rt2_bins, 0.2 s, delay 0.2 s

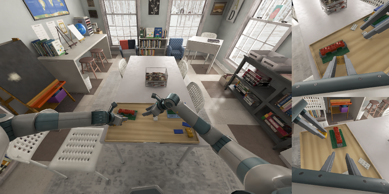R 623 -50 104, 37 52 -77, 82 -57 0, 44. L 603 111 78, 53 -34 -78, -53 -85 0, 30. Base. Camera 138 -7 712, 73 -7 -68, -9 -100 0

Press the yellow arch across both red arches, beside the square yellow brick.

0 113 96 125 128 128 98 168 145 115 129 130 129 146 255 128 128 128
